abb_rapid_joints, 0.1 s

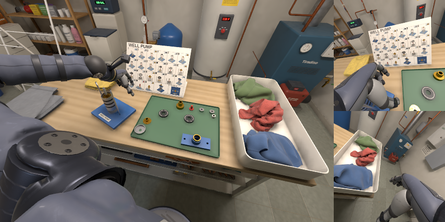R joints -21 123 22 116 89 -47 49, 516 -325 274, 0 0 -100, 100 0 0, 96, tips 15 -12 123, 21 106 124, 4 106 125, -13 107 122, -28 104 102. L joints 45 110 -58 122 62 -42 87, 437 491 188, 26 -27 -93, -71 -70 0, 45, tips 15 -6 124, 15 -88 125, 6 -44 74, -10 -40 66, -22 -39 59. Torso joints 713. Base. Head 36 47. Camera 114 47 584, 55 40 -73, 59 -81 0
T_ROB_R: MoveAbsJ [-20.9,123.1,21.8,116.1,89.1,-46.7,49.0], vmax, fine, tool0;
T_ROB_R: g_MoveTo 96.0;
T_ROB_R: Set_thumb [14.9,-12.0,123.1];
T_ROB_R: Set_index [21.1,105.6,124.2];
T_ROB_R: Set_middle [3.9,106.3,125.3];
T_ROB_R: Set_ring [-12.5,106.7,121.6];
T_ROB_R: Set_little [-28.2,104.3,102.2];
T_ROB_L: MoveAbsJ [45.2,109.7,-57.6,122.1,62.3,-42.2,86.7], vmax, fine, tool0;
T_ROB_L: g_MoveTo 45.0;
T_ROB_L: Set_thumb [15.4,-5.6,124.2];
T_ROB_L: Set_index [14.8,-87.7,125.5];
T_ROB_L: Set_middle [6.4,-43.5,74.0];
T_ROB_L: Set_ring [-9.8,-40.1,66.1];
T_ROB_L: Set_little [-21.8,-39.4,58.7];
Set_torso [713.4];
Set_base [0.0,0.0,0.0];
Set_head [35.9,47.1];

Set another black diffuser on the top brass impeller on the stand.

T_ROB_L: MoveAbsJ [43.4,102.7,-59.7,121.2,54.5,-40.6,88.5], vmax, fine, tool0;
T_ROB_L: g_MoveTo 45.2;
T_ROB_L: Set_thumb [15.4,-5.7,124.2];
T_ROB_L: Set_index [14.8,-87.9,125.5];
T_ROB_L: Set_middle [5.7,-43.2,74.2];
T_ROB_L: Set_ring [-10.4,-40.4,66.0];
T_ROB_L: Set_little [-21.7,-39.5,58.8];
Set_head [35.8,47.1];
